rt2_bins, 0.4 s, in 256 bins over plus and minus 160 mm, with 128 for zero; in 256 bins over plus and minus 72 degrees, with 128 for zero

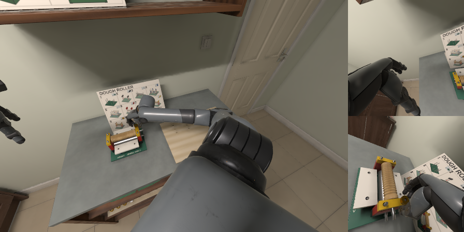R 570 -286 130, 1 1 -100, 95 32 1, 32, tips 17 23 123, 26 72 125, 6 71 124, -13 41 65. L 604 59 430, 0 0 -100, -100 0 0, 96, tips 17 13 122, 29 -106 123, 6 -107 125, -18 -107 121. Base. Head -53 47. Camera 98 -63 711, 41 -54 -73, -80 -61 0

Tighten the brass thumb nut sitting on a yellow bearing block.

0 128 127 129 128 129 152 172 128 128 128 128 128 128 128 128 128 128 127 129 128 127 128 128 128 128 0 128 128 128 128 128 128 128 128 128 128 128 128 128 128 128 128 128
